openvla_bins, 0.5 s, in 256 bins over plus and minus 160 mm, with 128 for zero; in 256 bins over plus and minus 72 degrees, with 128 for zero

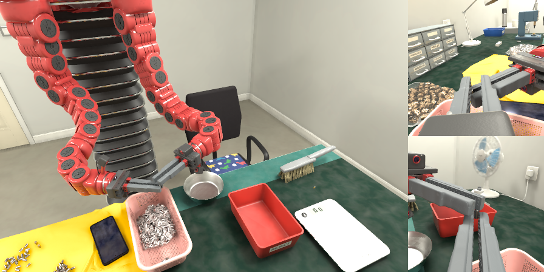R -134 148 690, 99 5 -15, -15 53 -83, 6. L -128 125 686, -64 49 -58, -76 -32 57, 12. Camera 668, -4 -85 -53

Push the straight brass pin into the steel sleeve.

128 128 128 128 128 128 1 132 114 125 128 128 128 38
